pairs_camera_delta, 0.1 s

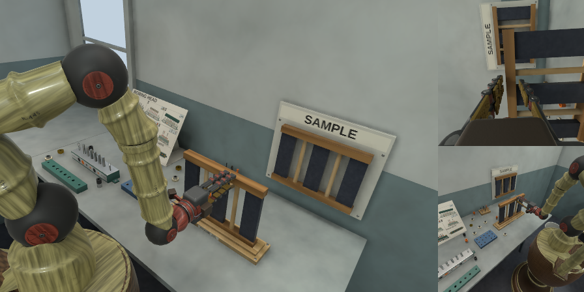R 23 119 944, 62 -34 71, -9 87 49, 39. Base. Camera 812, 9 -87 -48

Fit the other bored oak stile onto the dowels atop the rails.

position x=-12 y=-9 z=-27 rotation rx=+0.2 ry=+0.2 rz=-0.3 grip=+38 | base forward=+0 left=+0 turn_left=+0.0
